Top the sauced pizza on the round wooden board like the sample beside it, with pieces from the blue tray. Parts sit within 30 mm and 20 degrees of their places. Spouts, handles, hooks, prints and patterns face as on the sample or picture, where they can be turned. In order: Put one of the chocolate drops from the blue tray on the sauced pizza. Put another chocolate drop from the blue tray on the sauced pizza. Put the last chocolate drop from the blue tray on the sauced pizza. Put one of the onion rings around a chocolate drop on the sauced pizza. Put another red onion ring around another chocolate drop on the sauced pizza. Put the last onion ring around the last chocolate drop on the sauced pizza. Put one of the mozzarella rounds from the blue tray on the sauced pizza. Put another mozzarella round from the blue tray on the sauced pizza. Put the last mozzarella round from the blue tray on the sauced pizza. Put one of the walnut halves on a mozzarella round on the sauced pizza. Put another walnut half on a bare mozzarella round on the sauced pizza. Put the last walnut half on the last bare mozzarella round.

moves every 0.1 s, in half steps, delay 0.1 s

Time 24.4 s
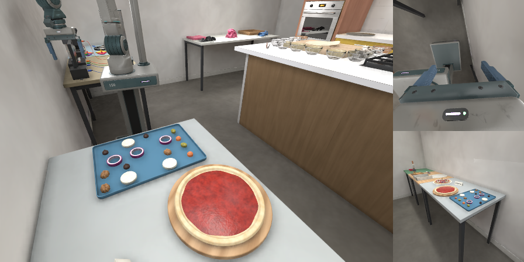C534 R347550484500600501405501469110e374450557

hold
B501500502
B502500507
B504500514
B507500522
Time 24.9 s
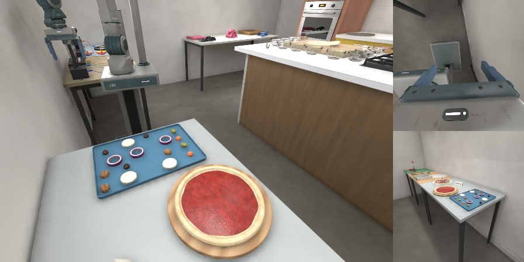C534 R348550484500600501405501468110e374450557

B510500530
R501500498 B512500536
B514501542
B515501547
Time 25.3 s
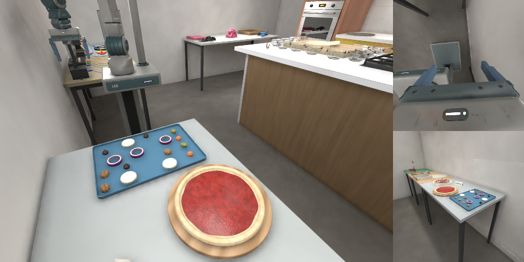C534 R358550477500600501409501459110e377450553

B517501553
B519501558
B521501563
R503500499 B522501568
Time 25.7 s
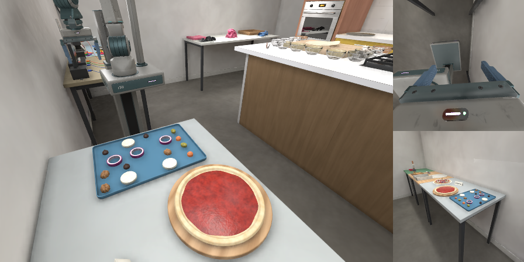C534 R376550469500600501417501445110e382450547

B524502572
B525502576
B526502578
B526502580
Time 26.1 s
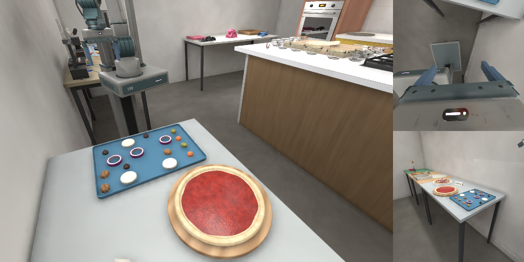C534 R402550462500600501431501428110e391450540

B527502583
B528502584
B528502584
B528503585
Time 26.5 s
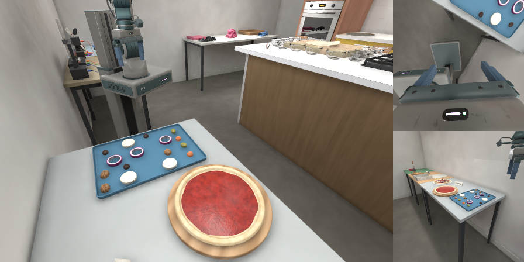C534 R433550462500600501451501413110e402450535

B528503585
B527503582
B527502578
B526502577
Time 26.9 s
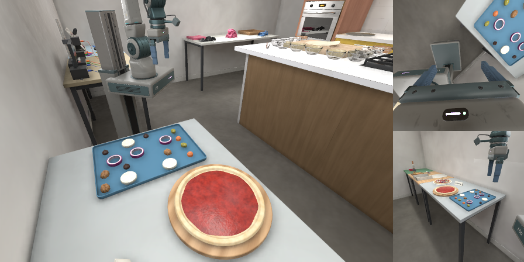C534 R463550470499600501475501403110e415450532

B525502576
B524502574
B523502569
B521502564
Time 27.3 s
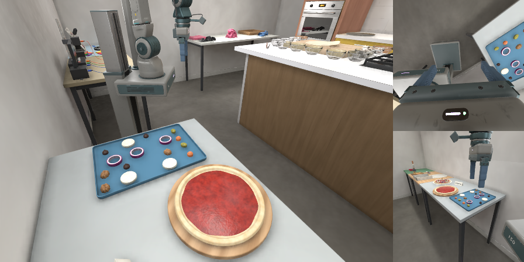C534 R488550483499600501497501400110e427450533

B520502559
B518502553
B516502548
B514501542
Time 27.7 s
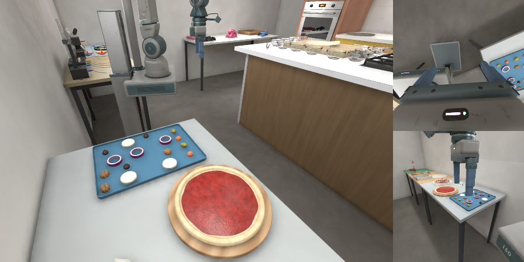C534 R505550497499600500515501401110e436450536

R498500499 B512501536
B510501530
B508501525
B505501518
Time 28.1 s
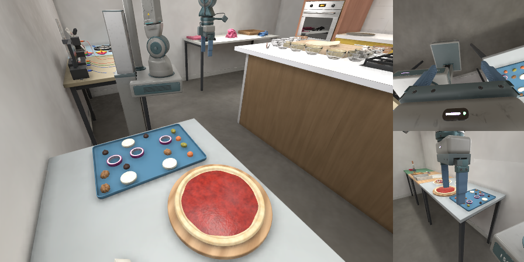C534 R513550506499600500525501403110e442450538

R498500499 B503501511
B502501504
B504501497
B510501488
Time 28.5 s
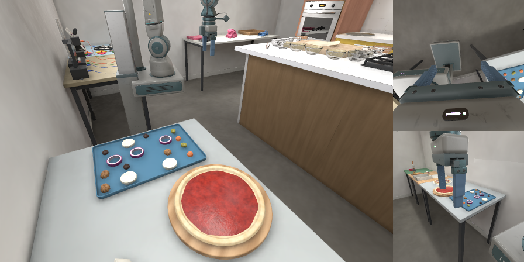C534 R515550509499600500528501404110e443450539

B518501477
R503500499 B525500466
B532499455
R501500498 B538499447
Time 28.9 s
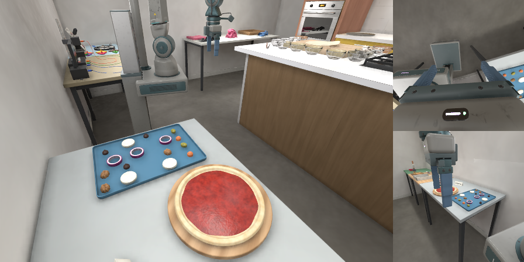C534 R521550506499600500522501403110e450450540

B544498441
B549497434
B554496427
B558495424
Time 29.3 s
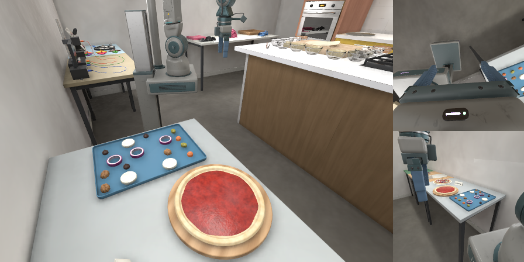C534 R534550497499600501507501400110e468450542

B563494421
R499500497 B566494419
B569493418
B571493416
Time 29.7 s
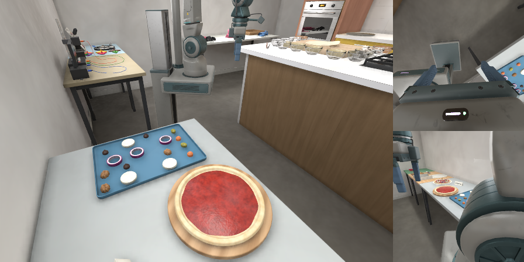C534 R549550480499600501484501401110e494450539

B572492415
B572492417
B573492419
B572493422
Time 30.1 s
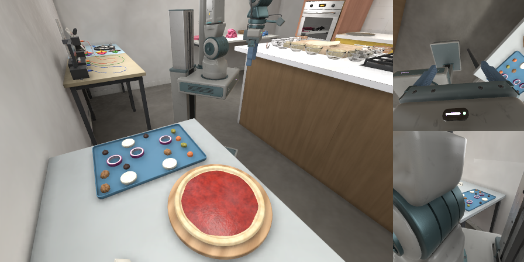C534 R561550457500600501458501409110e523450528

B571493423
B568493425
B565494428
R500500500 B562494433
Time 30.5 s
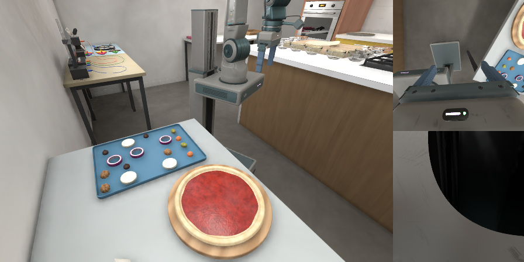C534 R567550432500600501438501422110e548450511

B559495438
B554496443
B548496449
B543497454
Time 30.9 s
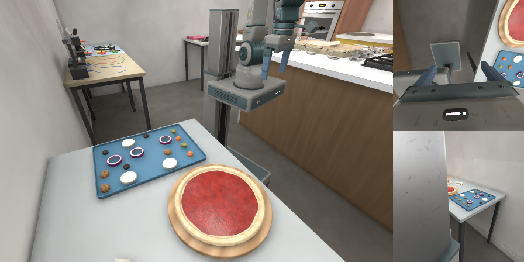C534 R568550412500600501423501436110e565450492

B538497463
R500500500 B531498472
B525498479
B518499488
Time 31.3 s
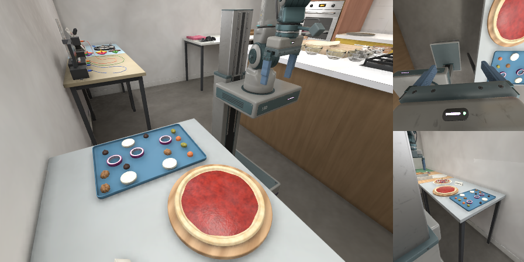C534 R566550399500600501415501447110e574450477

R502500501 B511499495
B505499500
B503499495
B507499485
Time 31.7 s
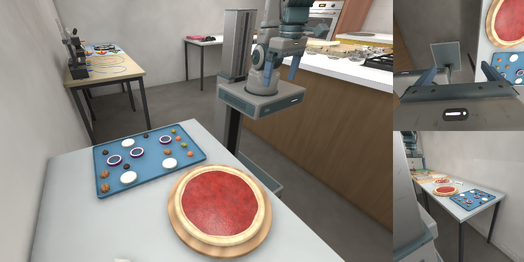C534 R567550395500600501415501448110e577450472

B514499471
R499500497 B520498461
B525498455
B530498450
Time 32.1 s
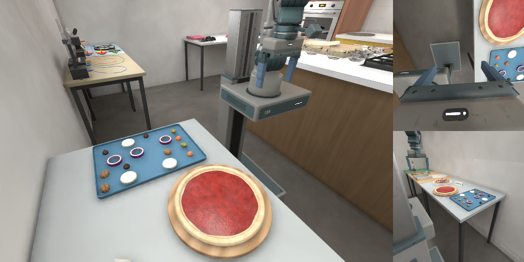C534 R560550391500600501409501458110e578450467

B534498445
B537498437
B539497431
B540497428
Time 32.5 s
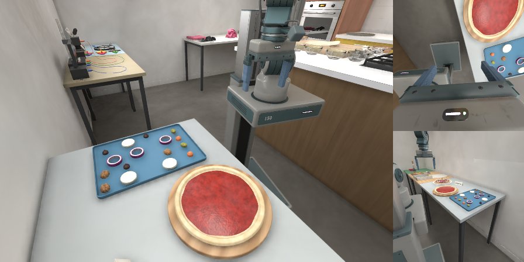C534 R549550381500600501403501476110e581450454

B540497428
B539497430
R499500502 B537498432
B535498437
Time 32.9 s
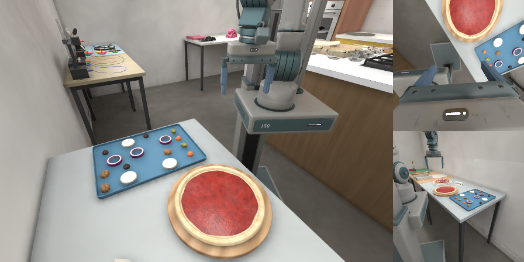C534 R533550373501600501400501499110e581450436

B532498443
B527498450
B522499460
B517499471
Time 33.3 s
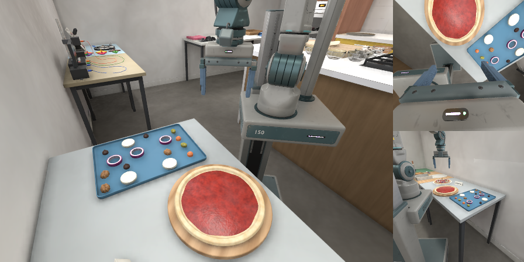C534 R519550370501600501402501517110e578450423

R500500500 B512500480
B506500490
R502500501
R502500501
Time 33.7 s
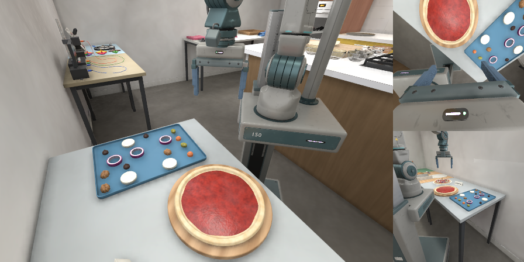C534 R516550369501600501402501522110e577450417

hold
hold
R483508503500500500460 B500500500
R463518508500502500460
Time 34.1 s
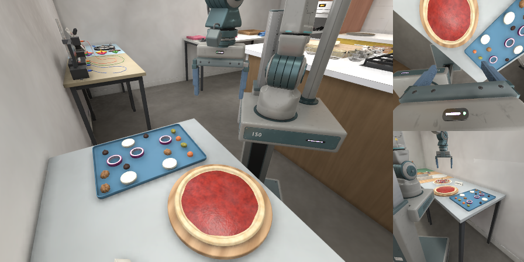C534 R516550369501600500402501522110e577450417

R436532512500502500460
R417540516500502500460
R407546519
R404546519
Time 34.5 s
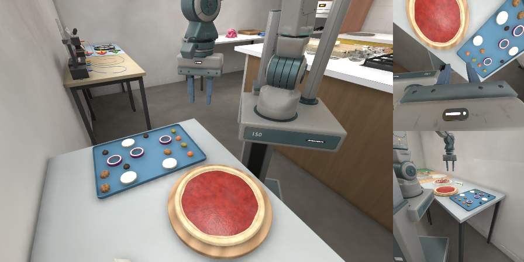C534 R501557372501600500403501523037e569451407

R404546519
R404546519501502503500
R404546519
R404546519499502502500
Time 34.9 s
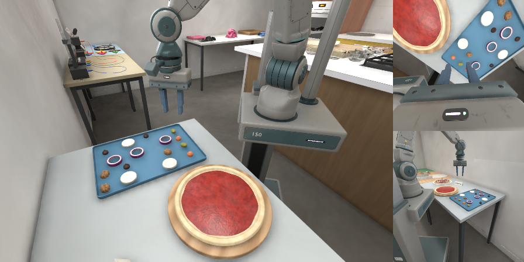C534 R480568376501600501403501524037e552457392

R404546519
R405546518500502500500
R405546518
R405546518501502503500
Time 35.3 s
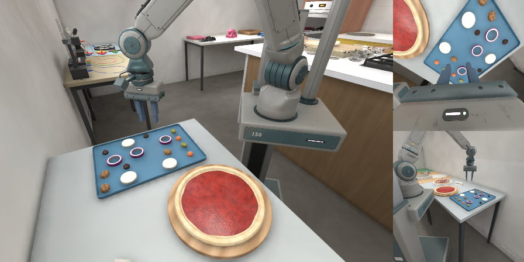C534 R459578380501600500403501525037e533467384

R405546518
R405546518
R405546518499502502500
R405546518
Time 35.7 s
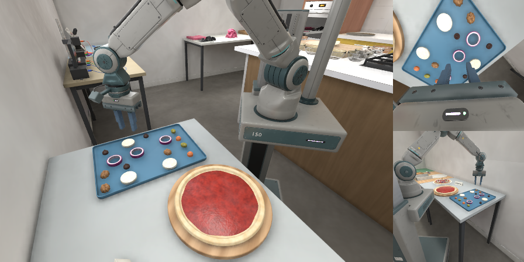C534 R439588384501600500403501526037e515481383

R405548518
R411552517500502500500
R421562513
R434570511499502502500
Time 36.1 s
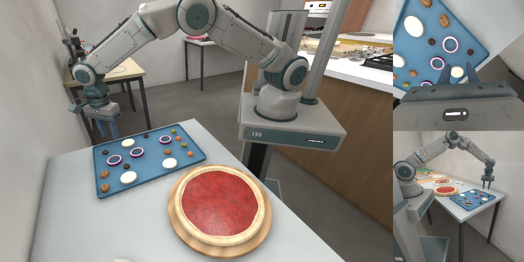C534 R419599388501600500404501528037e500499386

R459564506
R482548502501502503500
R496524499
hold
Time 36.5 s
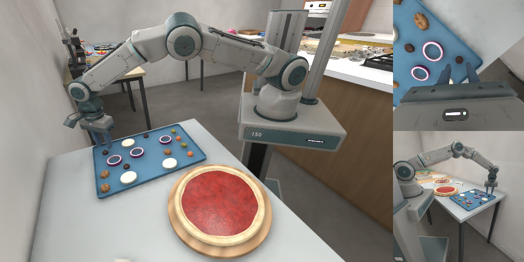C534 R411612390501600500404501529037e491515389

hold
hold
hold
hold
R498502499
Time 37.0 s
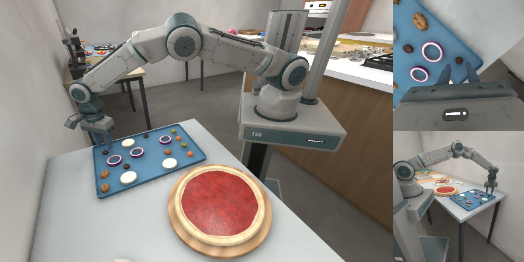C534 R411612390500600500404500529037e491516389

R496504495
R495506494
R495506494
R498510496
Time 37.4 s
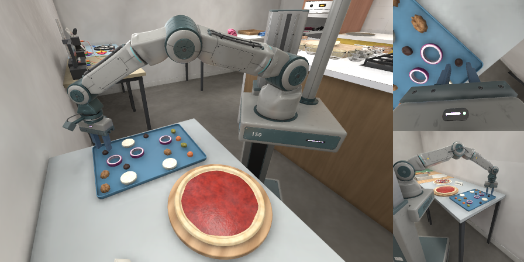C534 R411613389500600500404500529037e491517389

R498512499
R500510500
R500508500
R500510500
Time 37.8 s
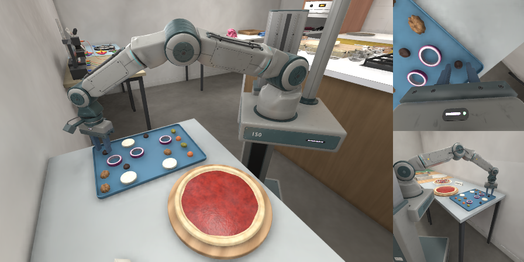C534 R410615389500600500404500529037e490519389

R500510500
R500510500
R500508500
R500506500
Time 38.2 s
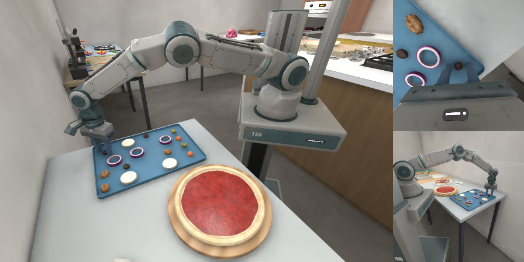C534 R410617388500600500404500529037e490520389

R500506500
hold
R500504500
R500504500
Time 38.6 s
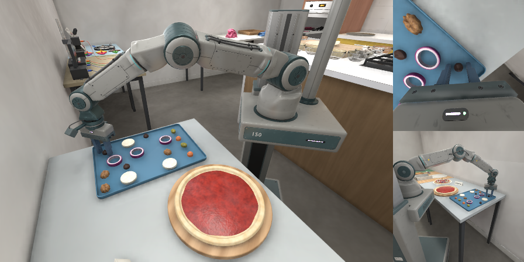C534 R410619388500600500404500529037e490521389

R500504500
R500504500
R500500500
hold
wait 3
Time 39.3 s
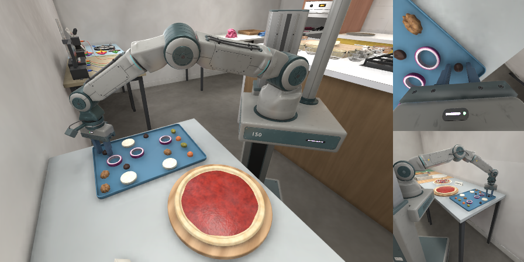C534 R410619388500600500404500529037e489521389

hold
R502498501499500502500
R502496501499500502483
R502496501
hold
